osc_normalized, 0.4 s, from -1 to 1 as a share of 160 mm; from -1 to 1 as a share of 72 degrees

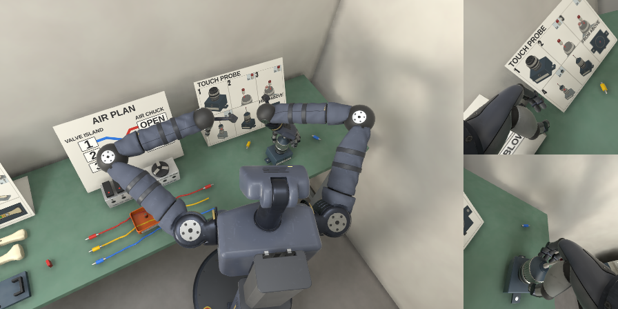R 459 -165 127, -1 1 -100, 1 -100 -1, 57, tips 15 11 124, 21 83 126, 4 83 126, -13 83 122, -28 85 110. L 485 151 192, 0 0 -100, -100 2 0, 23, tips 15 -28 124, 23 -65 126, 6 -66 126, -10 -41 66, -21 -39 60. Base. Camera -262 183 1170, 53 -10 -84, -10 -99 5

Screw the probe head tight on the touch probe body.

[-0.004, -0.003, -0.002, -0.002, -0.001, 0.640, -0.17, 0.000, 0.000, 0.000, 0.000, 0.000, 0.000, 0.000, 0.000, 0.000, 0.000, 0.000, 0.000, 0.000, 0.000, 0.000, 0.000, 0.000, 0.000, 0.000, 0.000, 0.000, 0.53, 0.000, 0.000, 0.000, 0.000, 0.000, 0.000, 0.000, 0.000, 0.000, 0.000, 0.000, 0.000, 0.000, 0.000, 0.000, 0.000, 0.000, 0.000]
